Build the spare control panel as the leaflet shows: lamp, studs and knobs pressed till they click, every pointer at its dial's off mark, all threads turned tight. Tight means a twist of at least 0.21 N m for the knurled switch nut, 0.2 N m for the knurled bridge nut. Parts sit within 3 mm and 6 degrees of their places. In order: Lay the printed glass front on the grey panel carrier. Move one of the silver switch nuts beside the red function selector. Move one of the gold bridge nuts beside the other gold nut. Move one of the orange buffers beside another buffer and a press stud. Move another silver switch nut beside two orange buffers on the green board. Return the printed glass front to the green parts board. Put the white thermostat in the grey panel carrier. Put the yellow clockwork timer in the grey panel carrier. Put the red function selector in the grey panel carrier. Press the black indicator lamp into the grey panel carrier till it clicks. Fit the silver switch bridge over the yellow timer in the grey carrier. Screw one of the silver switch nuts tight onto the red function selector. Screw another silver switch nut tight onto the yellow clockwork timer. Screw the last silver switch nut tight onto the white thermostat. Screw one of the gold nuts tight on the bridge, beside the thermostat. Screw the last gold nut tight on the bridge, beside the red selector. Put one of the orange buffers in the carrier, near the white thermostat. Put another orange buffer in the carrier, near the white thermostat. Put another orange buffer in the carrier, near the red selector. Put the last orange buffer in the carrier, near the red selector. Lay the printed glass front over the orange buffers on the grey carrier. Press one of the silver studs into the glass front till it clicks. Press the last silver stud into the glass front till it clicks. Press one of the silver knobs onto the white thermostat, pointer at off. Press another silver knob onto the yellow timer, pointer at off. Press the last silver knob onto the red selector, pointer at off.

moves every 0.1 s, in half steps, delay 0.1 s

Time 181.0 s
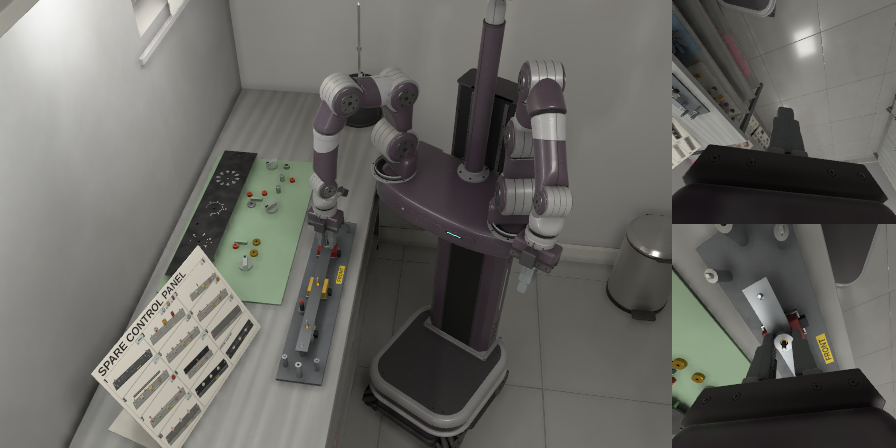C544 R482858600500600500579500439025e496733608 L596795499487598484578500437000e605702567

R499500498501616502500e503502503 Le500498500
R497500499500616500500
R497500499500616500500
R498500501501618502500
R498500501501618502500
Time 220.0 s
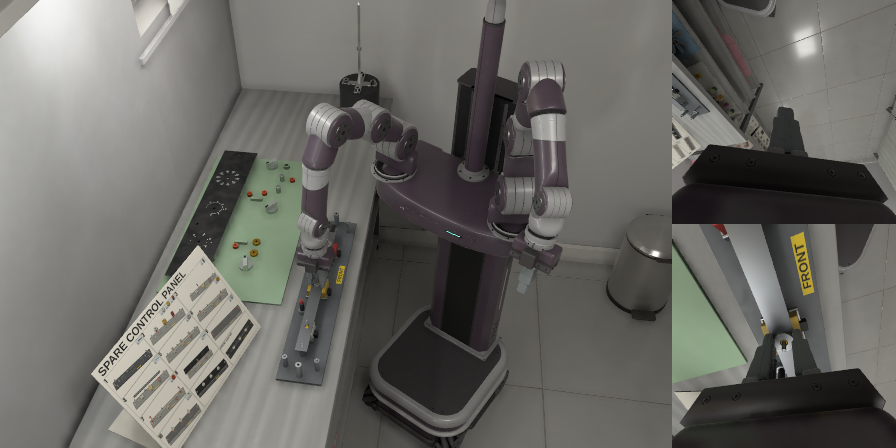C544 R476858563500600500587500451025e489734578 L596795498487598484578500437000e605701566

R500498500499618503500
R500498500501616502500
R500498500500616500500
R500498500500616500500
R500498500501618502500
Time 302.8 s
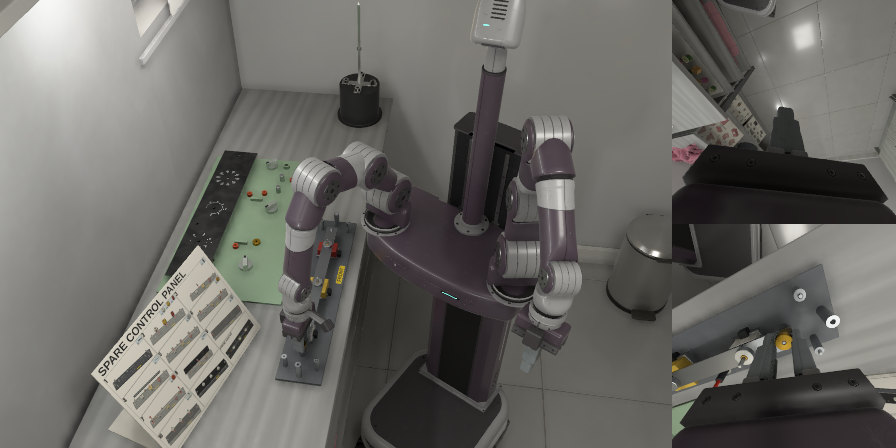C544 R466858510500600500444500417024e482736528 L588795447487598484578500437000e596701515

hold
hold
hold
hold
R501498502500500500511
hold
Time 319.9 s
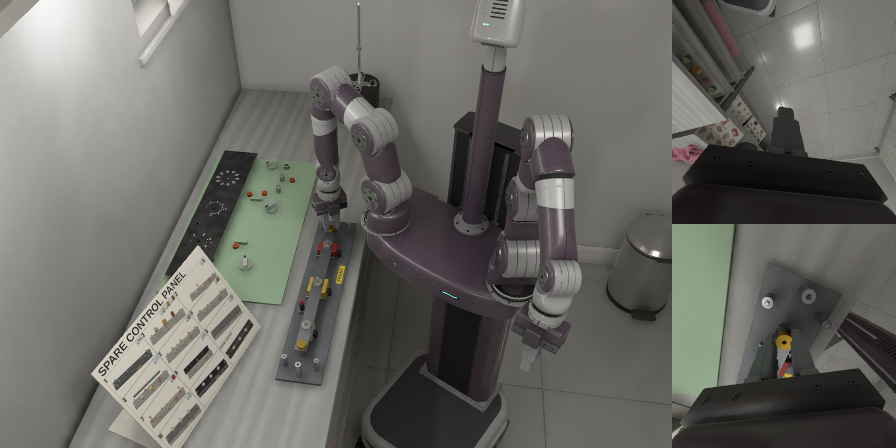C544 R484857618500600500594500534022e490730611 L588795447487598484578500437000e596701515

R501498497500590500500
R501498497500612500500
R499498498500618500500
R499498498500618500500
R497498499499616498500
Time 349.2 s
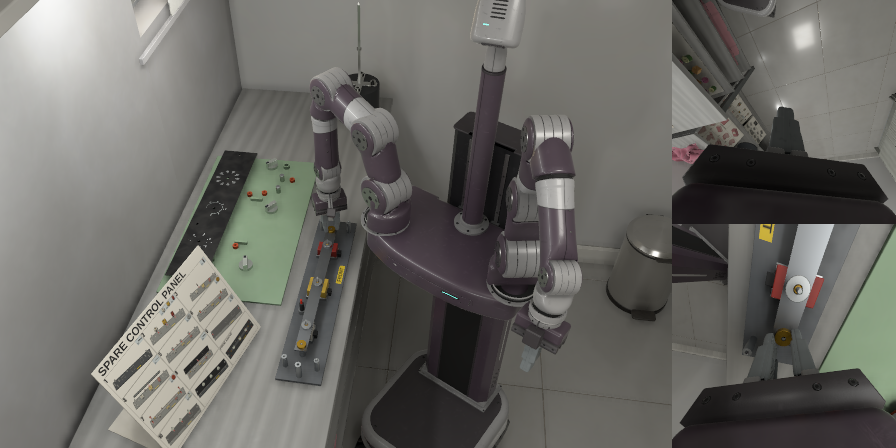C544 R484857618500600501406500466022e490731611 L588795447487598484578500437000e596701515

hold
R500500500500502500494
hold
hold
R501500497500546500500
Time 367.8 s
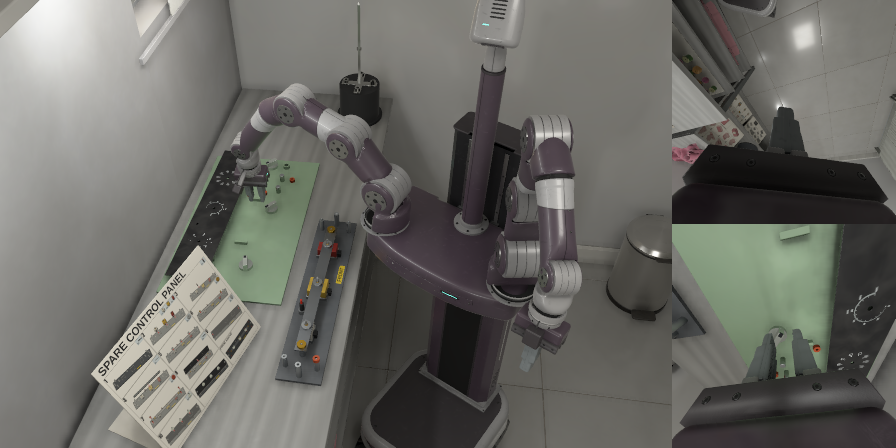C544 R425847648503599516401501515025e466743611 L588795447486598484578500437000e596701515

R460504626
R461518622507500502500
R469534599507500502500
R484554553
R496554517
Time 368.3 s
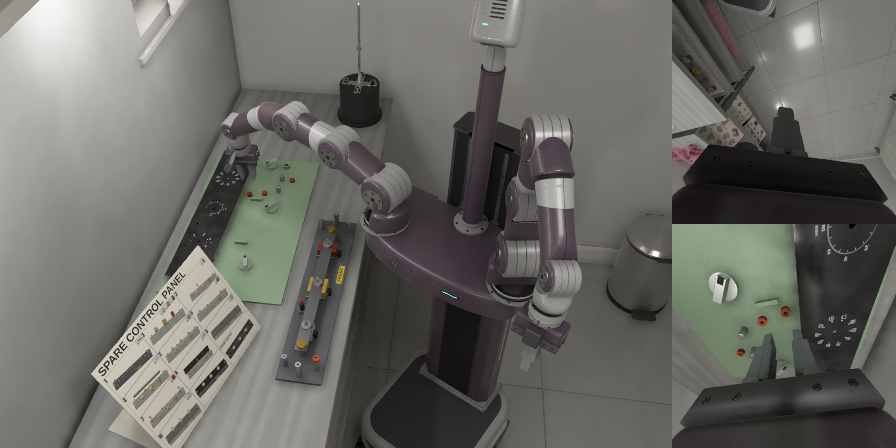C544 R417853674504598519401501516025e463767624 L588795447486598484578500437000e596701515

R501530502
R502508499
hold
hold
hold
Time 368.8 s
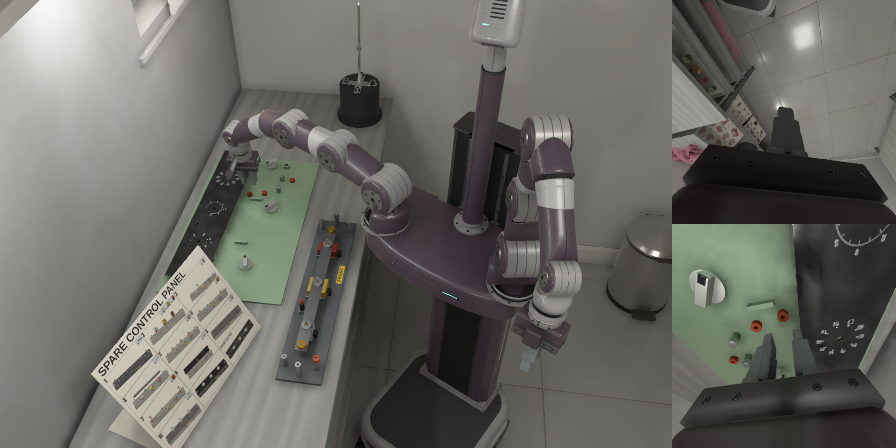C544 R417858675504598520401500516025e463770624 L588795447487598484578500437000e596701515

R499498498
R499498498500498500500
R500504494500480500500
R500512489500456500500
R501520485501434502500
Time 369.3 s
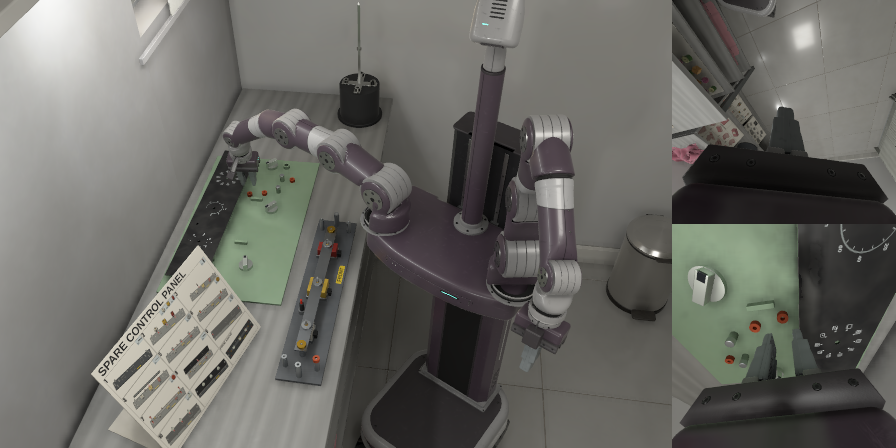C544 R416859674501598521400501501025e463769624 L588795447487598484578500437000e596701515

R500522483499422503500
R498520484498428501500
R499514487500446500500
R501508491500470500500
hold
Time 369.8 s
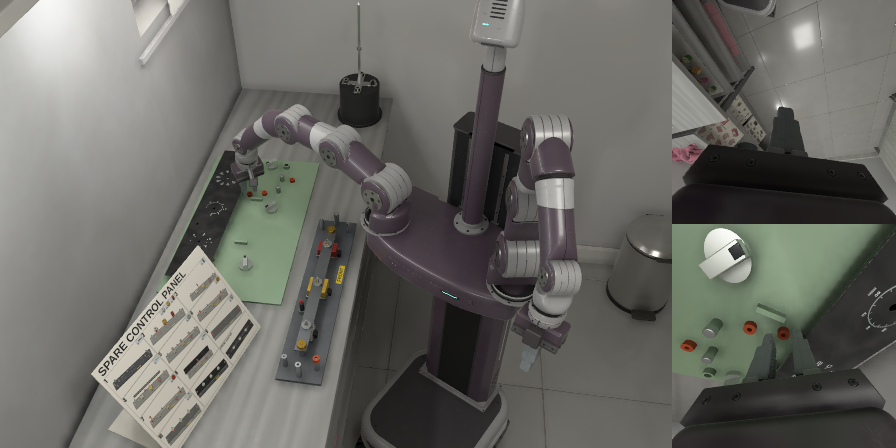C544 R416864671490598518413500450025e465766624 L588795447487598484578500437000e596701515

R501498497500498500500
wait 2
R502498499
R502500499
R502504499
R502506499
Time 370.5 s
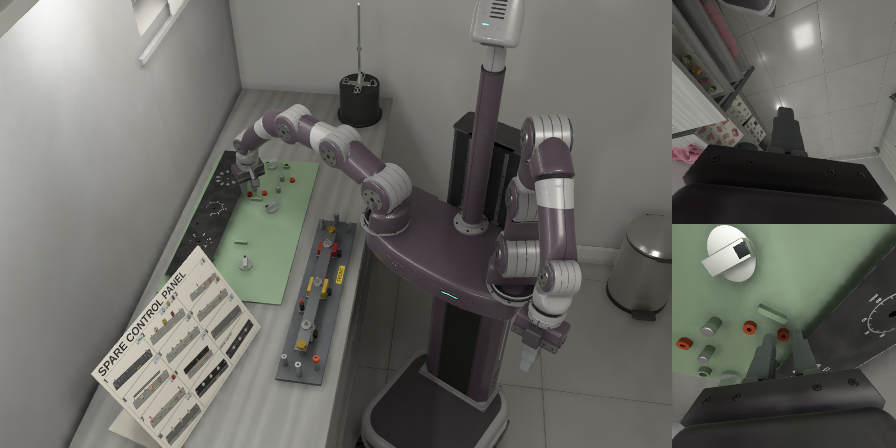C544 R416864671489598518414500449025e465766624 L588795447487598484578500437000e596701515

R502508499
R502512499
R500498500
R502498499
hold
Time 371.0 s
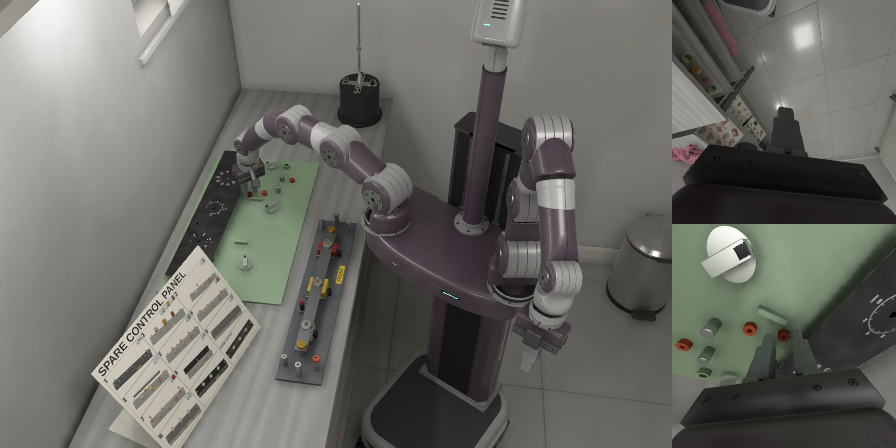C544 R416864671489598518414500449025e465767624 L588795447487598484578500437000e596701515

hold
hold
hold
hold
R507498495500504500500
R509496496500508500500
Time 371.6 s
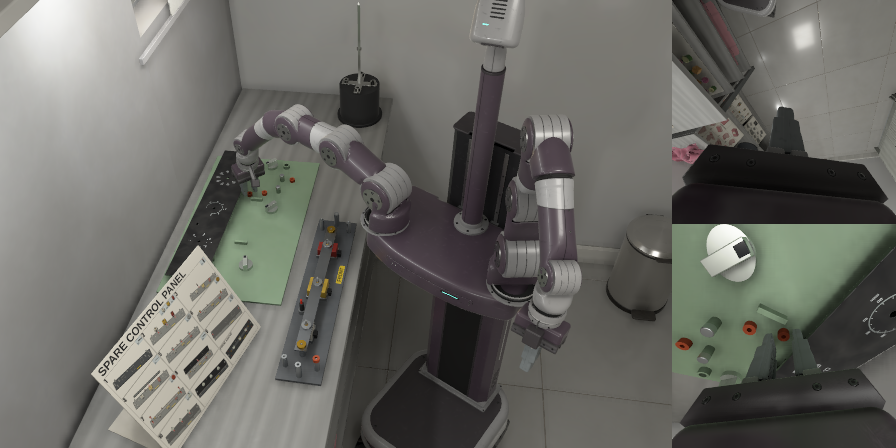C544 R417865670490598518413500450025e465766624 L588795447487598484578500437000e596701515

R507496497
hold
R501502497
R500506500
R500508500
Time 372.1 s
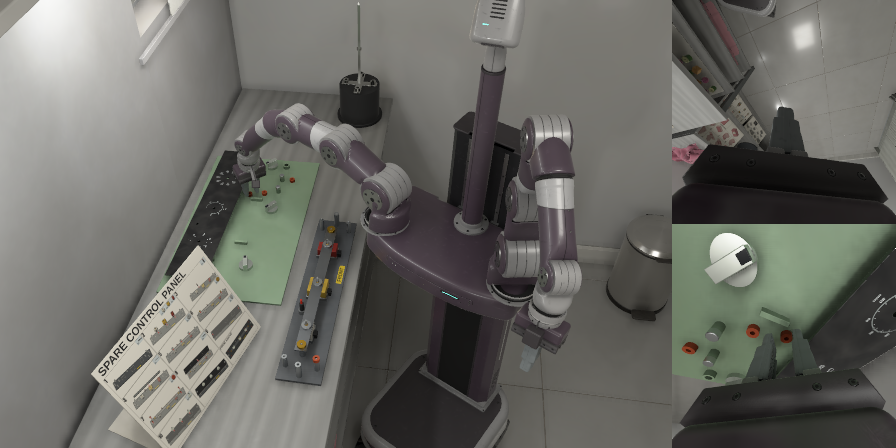C544 R417865670490598518412500452025e465766624 L588795447487598484578500437000e596701515

R502508499
R503510497
R501510497
R501508497
R502506499
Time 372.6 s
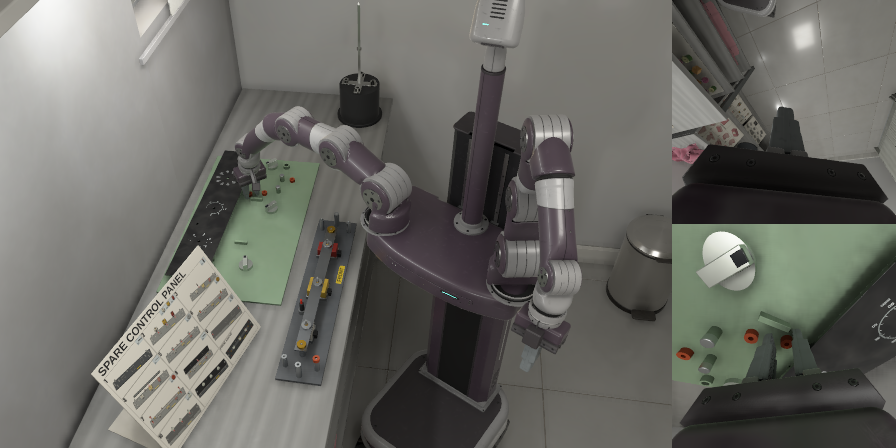C544 R417868670490598518412500452025e465768624 L588795447487598484578500437000e596701515

R502502499
hold
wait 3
R501498497
R500498496
hold
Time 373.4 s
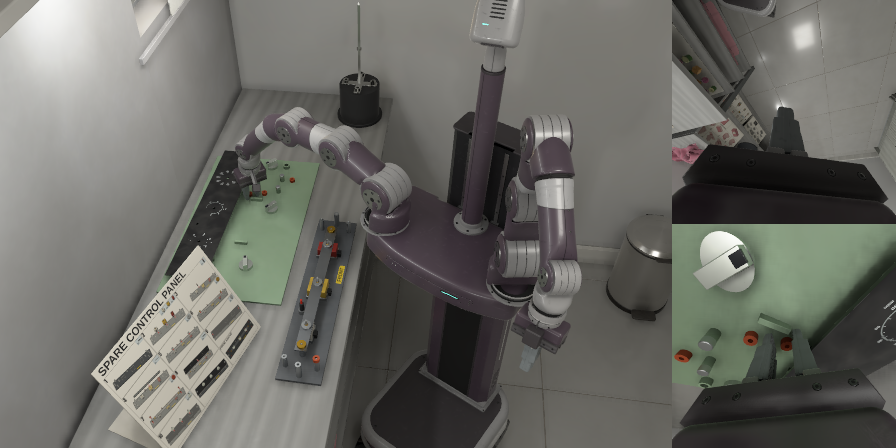C544 R417869670490598518412500452025e464769624 L588795447487598484578500437000e596701515

hold
hold
R501496502500500500486
R501496504
R503496501500502500500
R502498499
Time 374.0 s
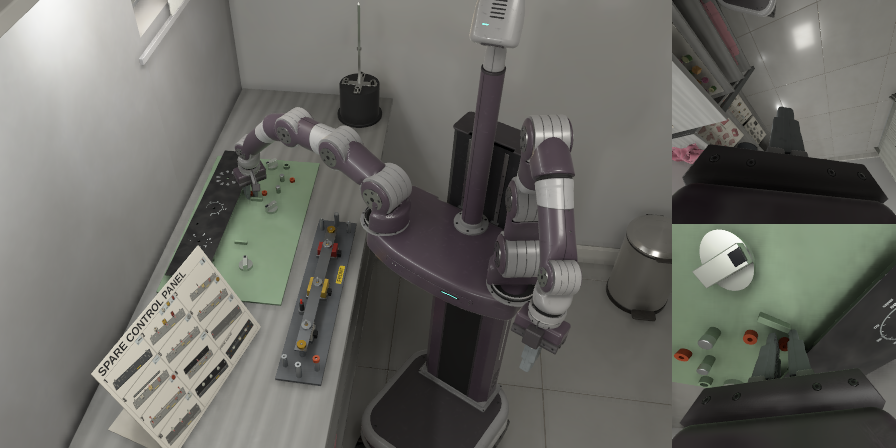C544 R417868670490598518412500453015e465769625 L588795447487598484578500437000e596701515

hold
hold
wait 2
R504478499
R503458492
R509450462500504500500
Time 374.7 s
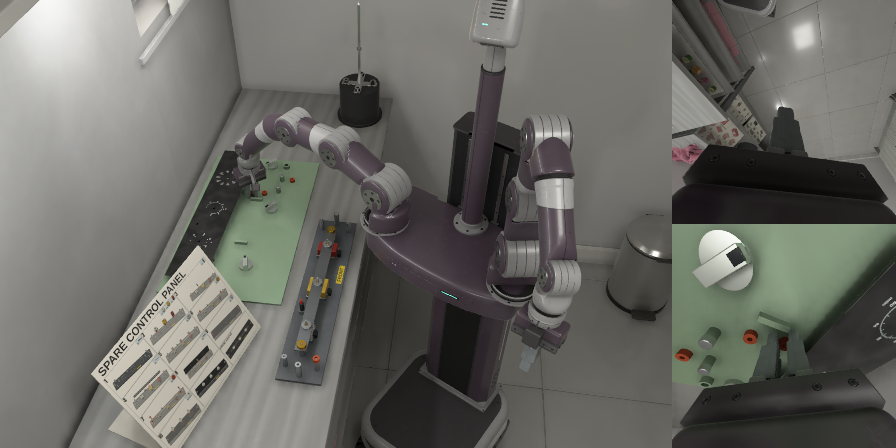C544 R417866670490598518412500453015e465765624 L588795447487598484578500437000e596701515

R518458425500508500500
R523472393500512500500
R527486374499514498500
R530492365497516499500
R531492364497516499500
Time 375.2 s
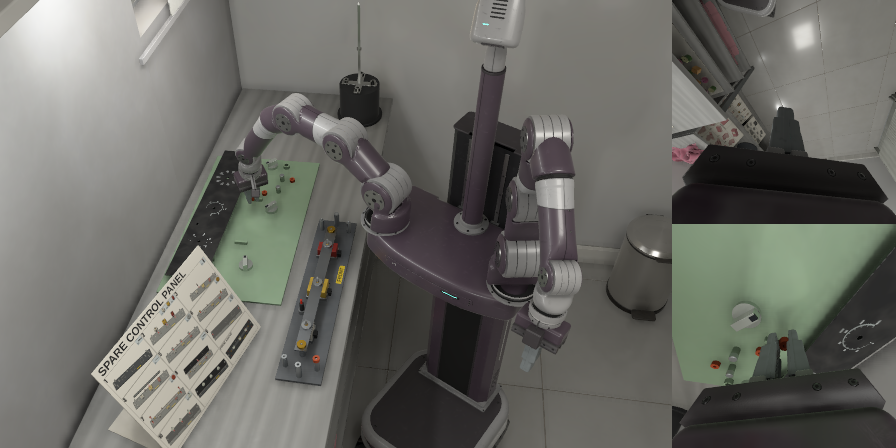C544 R423859647492598520408500461014e465748610 L588795447487598484578500437000e596701515

R531490364497516499500
R531492364499516498500
R531492364500516500500
R531492364498516501500
R533492363497516499500
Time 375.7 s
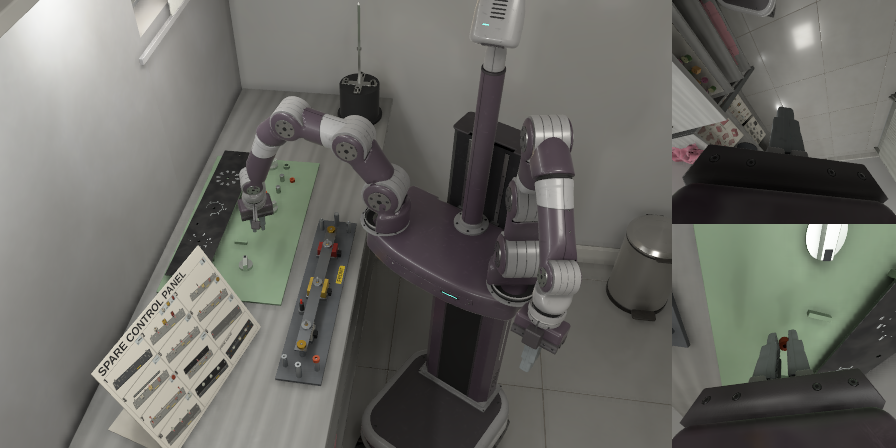C544 R430857612494598521403500475014e467739588 L588795447487598484578500437000e596701515

R533494363497516499500
R531494364497516499500
R530492365497516499500
R532492366497518499500
R530494365498516501500
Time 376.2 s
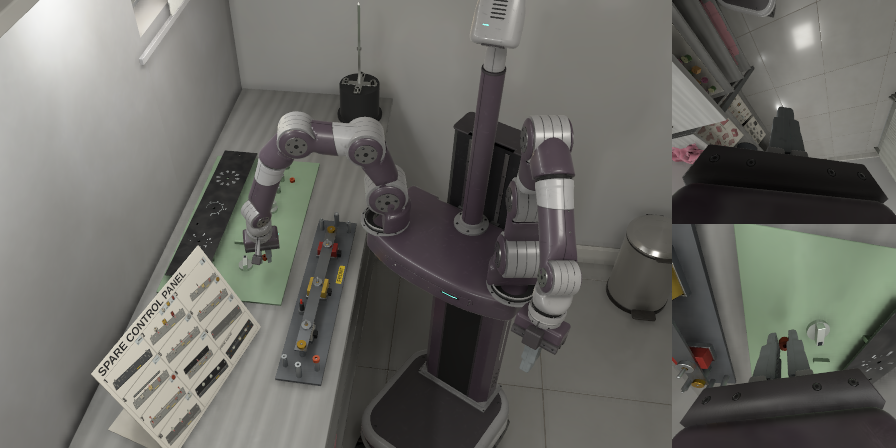C544 R438855577497598521401500489014e471736566 L588795447487598484578500437000e596701515

R530494365498516501500
R530492365497516499500
R530492365497516499500
R530492365497516499500
R530494365497518499500
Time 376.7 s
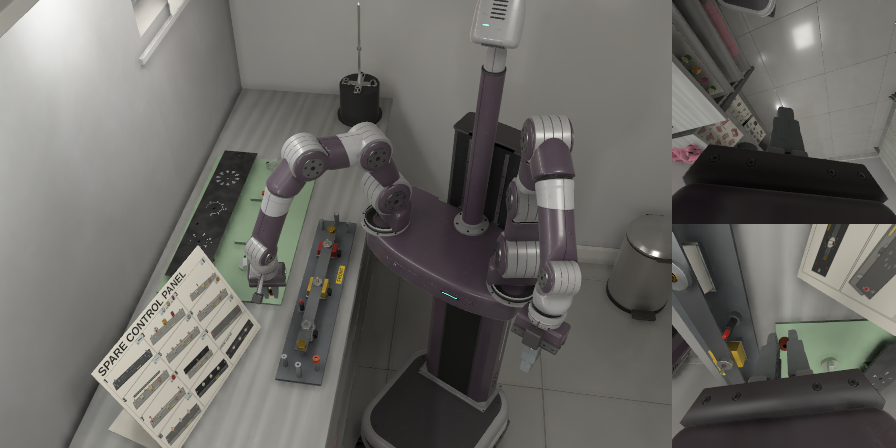C544 R446853542500598522400500503014e477737545 L588795447487598484578500437000e596701515

R530492365497518499500
R530492365497516499500
R529494369497516499500
R524498390496514501500
R519502420496510501500
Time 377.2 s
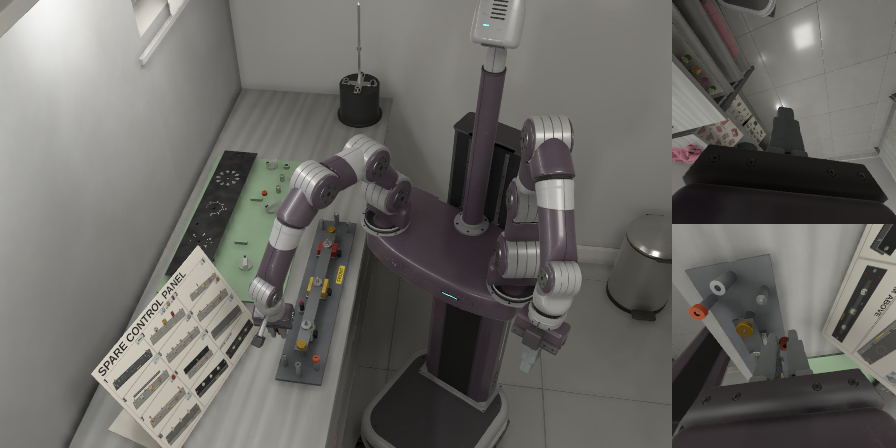C544 R454851508504598522402500517014e482743528 L588795447487598484578500437000e596701515

R510502458
hold
R499498498
hold
hold
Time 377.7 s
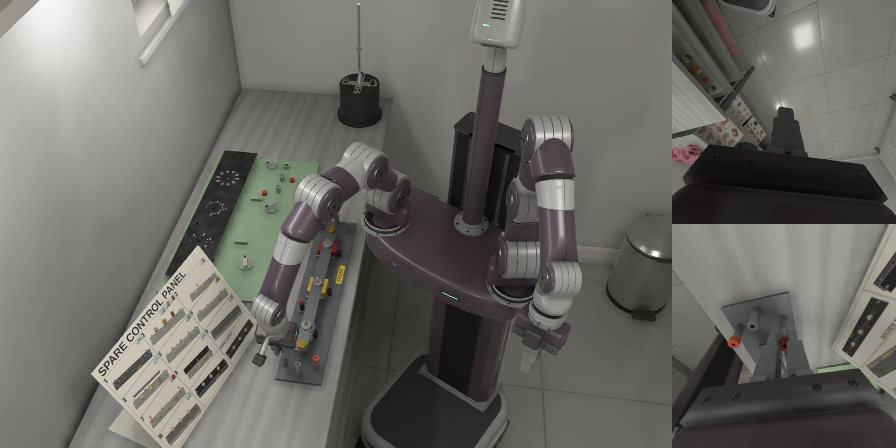C544 R456852500504598520402500520014e483745525 L588795447487598484578500437000e596701515

hold
R501500502
hold
hold
hold
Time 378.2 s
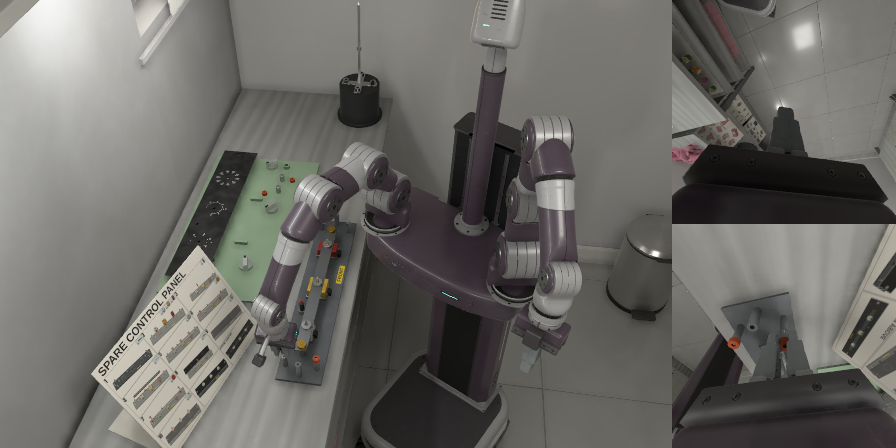C544 R455852500504598520402500520014e483745525 L588795447487598484578500437000e596701515

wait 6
R498500501
R498504501
R500506500
R501508502
R501508502
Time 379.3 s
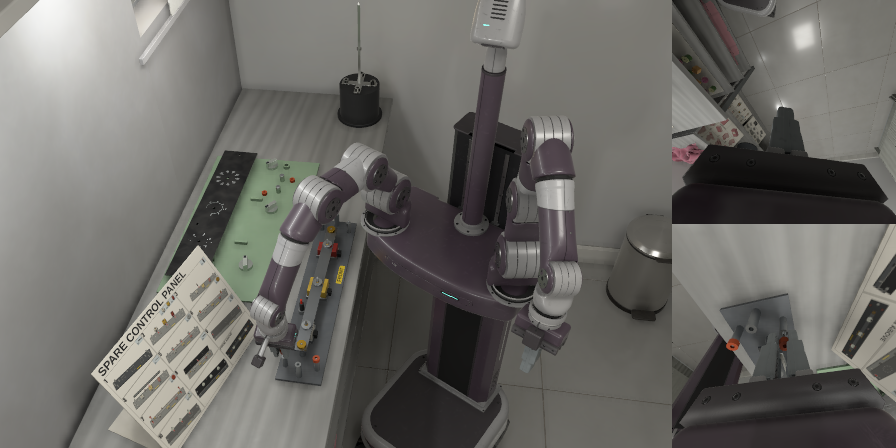C544 R455853500504598520402500520014e482746525 L588795447487598484578500437000e596701515

R501508504
R499508503
R499506503
R502504499
hold
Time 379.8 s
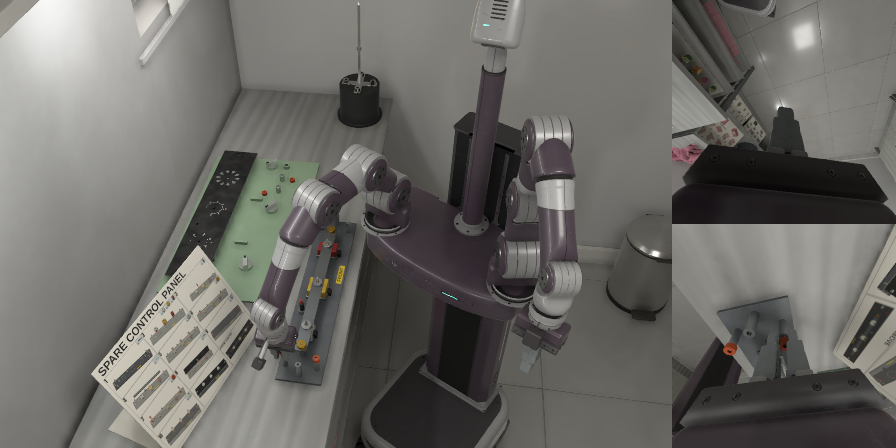C544 R455855500504598520402500520014e482748524 L588795447487598484578500437000e596701515

R504500500
R503500503
R500502504
hold
R498502501
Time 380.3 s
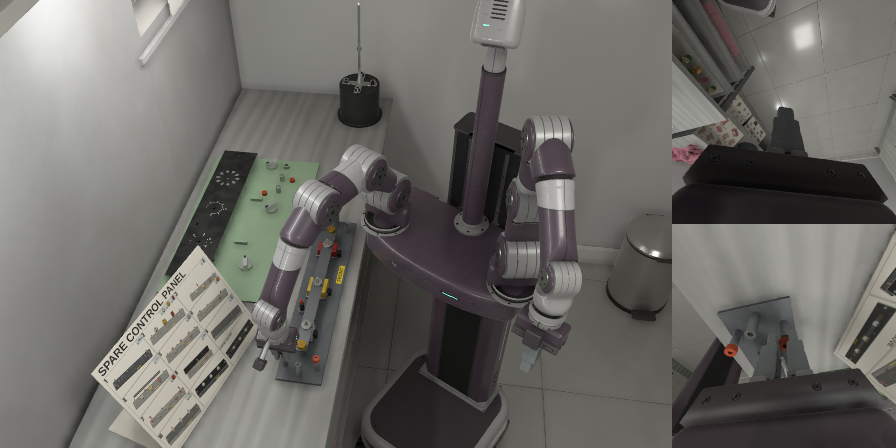C544 R455856500504598520402500520014e482748524 L588795447487598484578500437000e596701515

hold
R502502499500500500500
R502502499
R501504502
R501504504
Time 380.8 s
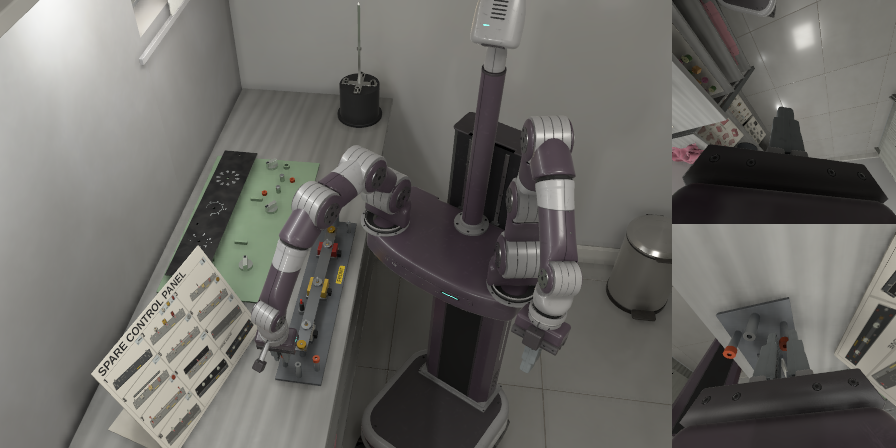C544 R455857500504598520402500520014e482749524 L588795447487598484578500437000e596701515

hold
R501500502
hold
hold
R501500502500500500514
hold
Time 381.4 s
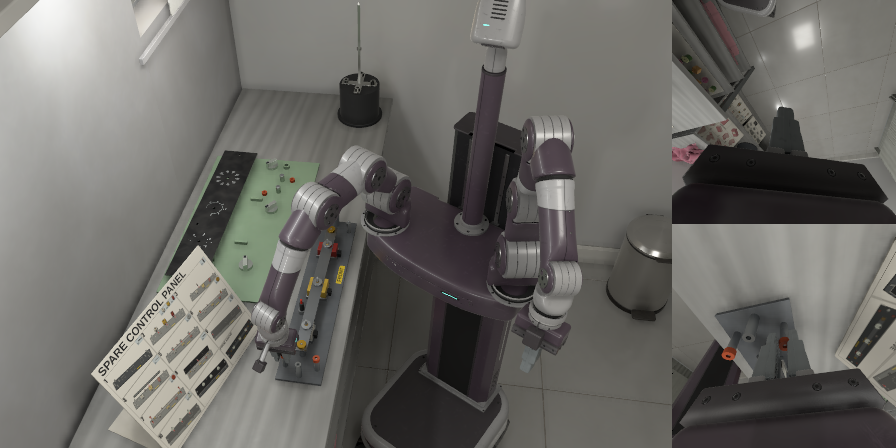C544 R455858500504598520402500520024e481749524 L588795447487598484578500437000e596701515

hold
hold
R501492502
R501482502
R498476518498502501500
R494474556498506501503
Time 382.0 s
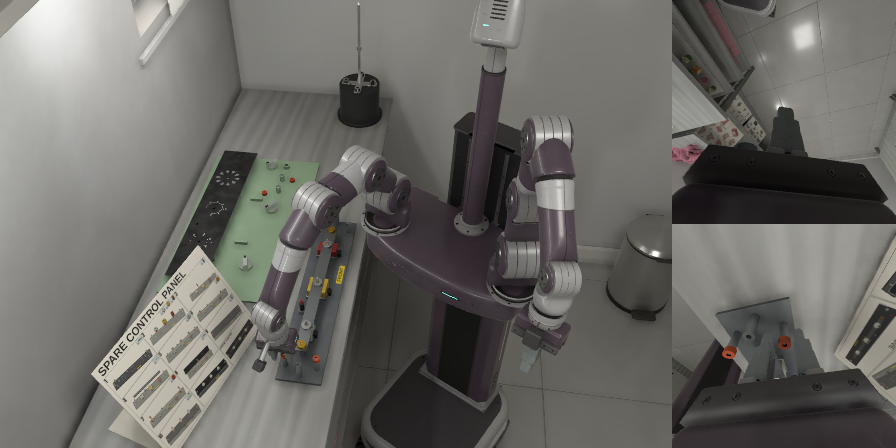C544 R455856500504598520402500520029e482747525 L588795447487598484578500437000e596701515

R487480595497510499500
R484490622496512500500
R482498633496514501500
R482500638496514501500
R482502638498514501500
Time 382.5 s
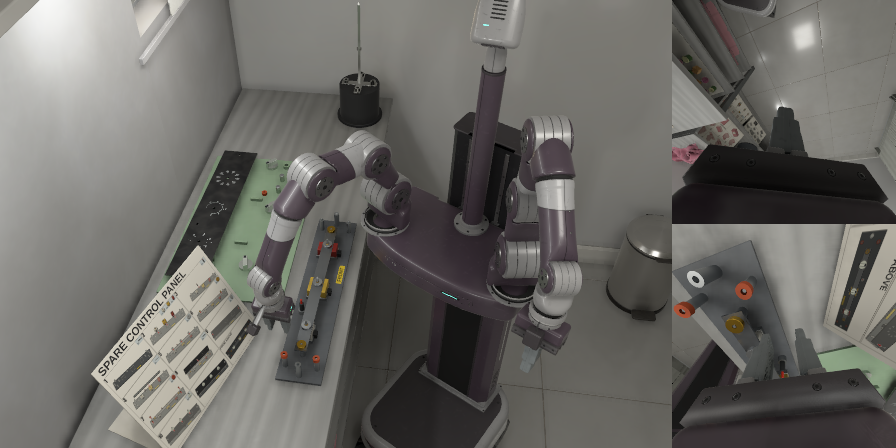C544 R451853527505599516405500530032e478738543 L588795447487598484578500437000e596701515

R484502637498516501500
R484502637499516503500
R482500638497514503500
R482500638499514503500
R482500638499514503500
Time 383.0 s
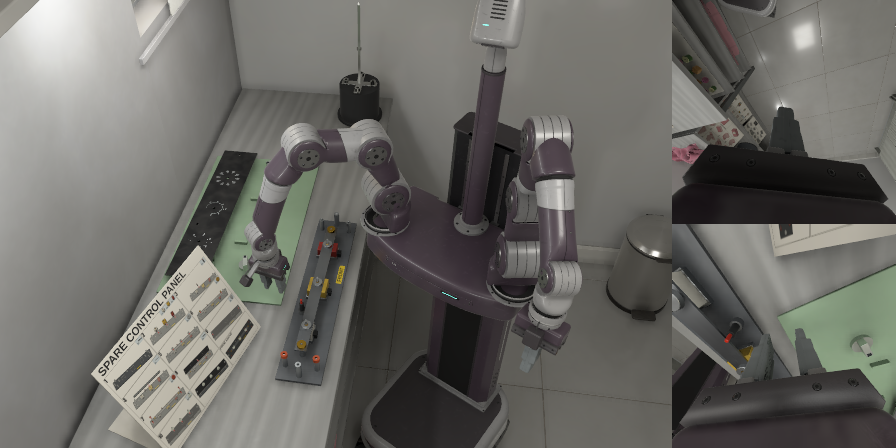C544 R446854563506599511409501543032e473735566 L588795447487598484578500437000e596701515

R482502638499514503500
R479502636499516503500
R479502636499516503500
R480500638499514503500
R480500638499514503500
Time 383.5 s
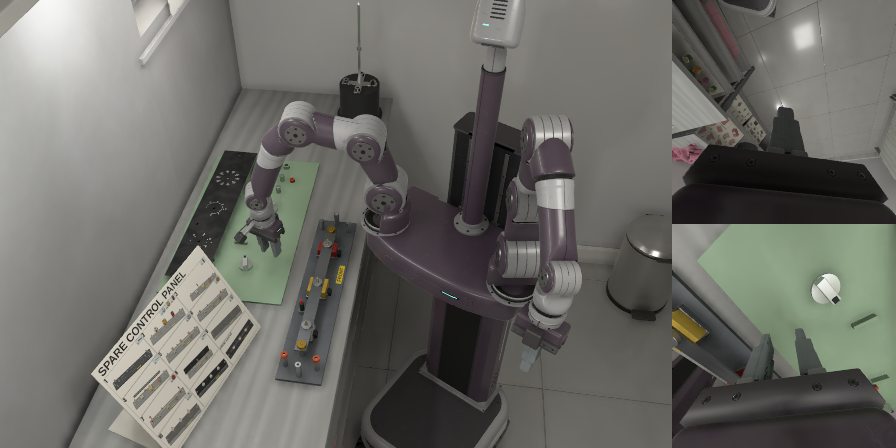C544 R440854598505600506416501554032e471737589 L588795447486598484578500437000e596701515

R480500638499514503500
R480502638499514503500
R480502638500516504500
R479500636500516504500
R479500636500514504500
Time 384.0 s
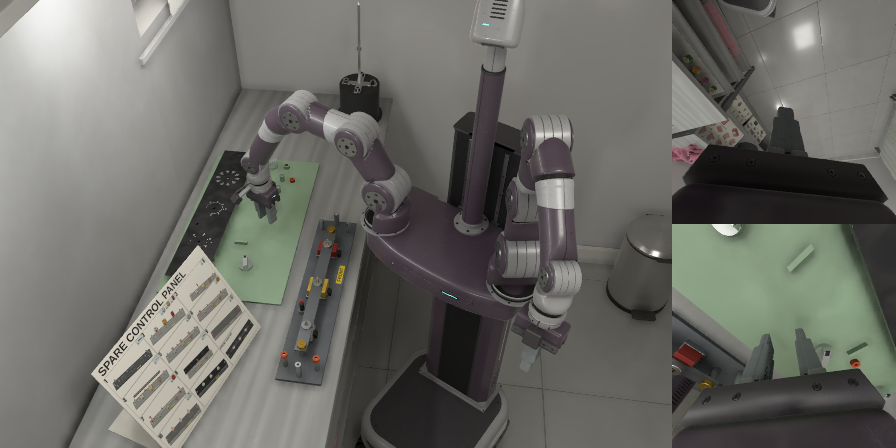C544 R435855634503600503424501565032e471746610 L588795447486598484578500437000e596701515

R480502638499514503500
R478502639499514503500
R481504623500514504500
R486512593501510504500
R492514559501506504500
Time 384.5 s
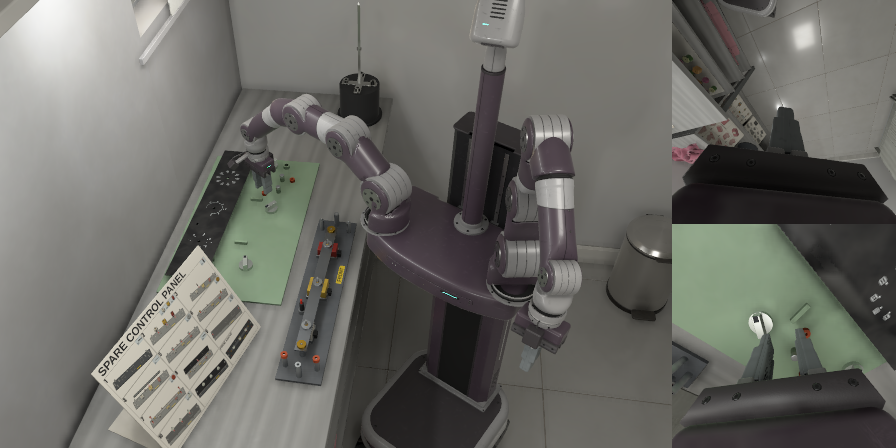C544 R429856667501600499433501574032e471763627 L588795447486598484578500437000e596701515

R495508527
hold
R499498498
hold
hold
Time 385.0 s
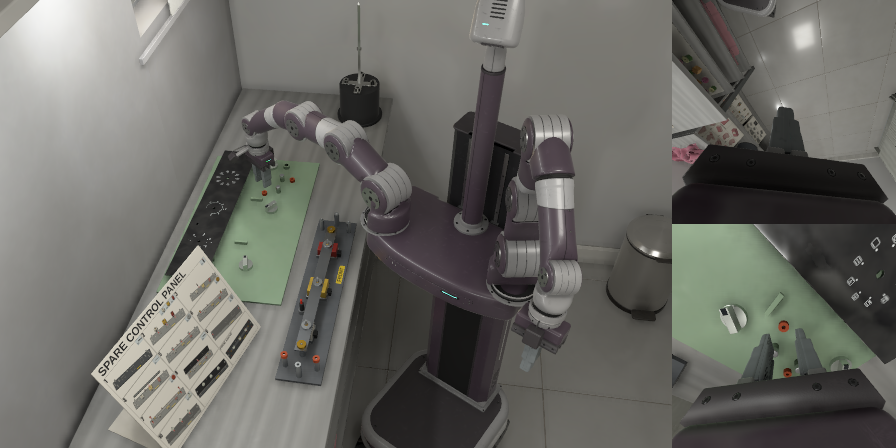C544 R428857673500600500434500575032e471767629 L588795447487598484578500437000e596701515

hold
hold
hold
R500496496
hold
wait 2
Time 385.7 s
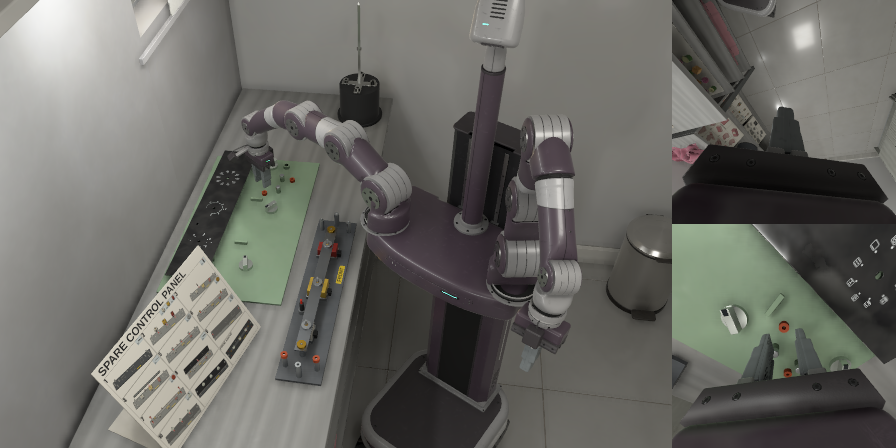C544 R428857672500600500434500575032e471767629 L588795447487598484578500437000e596701515

R501520497
R500542496500502500500e490526506 Le500500500
R499550496e490532508
R499544498
R501530497
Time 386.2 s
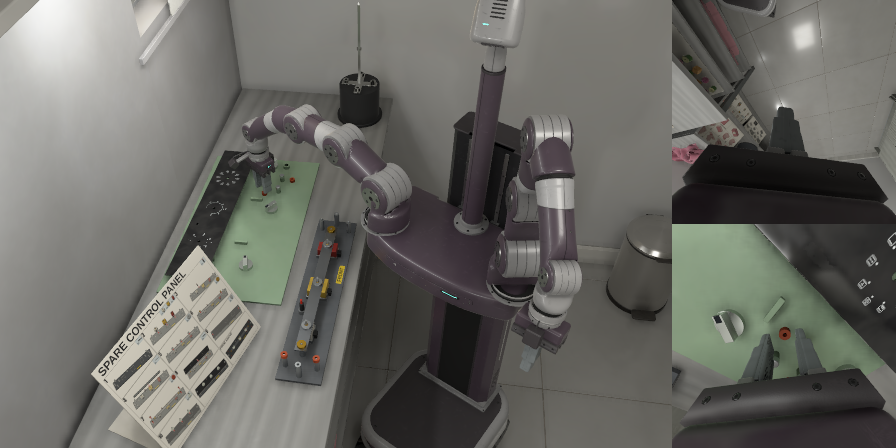C544 R428866672500600499434501576032e469773630 L588795447487598484578500437000e596701515

R501514497
hold
hold
R502498499500500500480
hold
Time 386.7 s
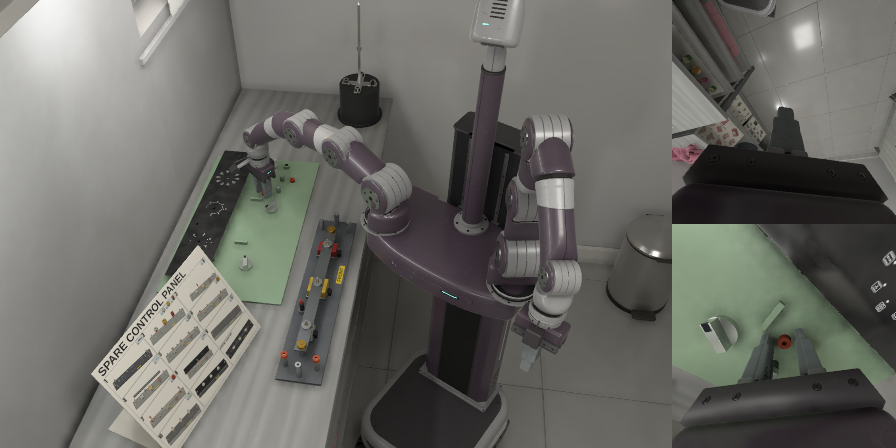C544 R428869672500600500434500576030e469775630 L588795447487598484578500437000e596701515

hold
hold
R501498497502500499495
hold
R501498497500500500500
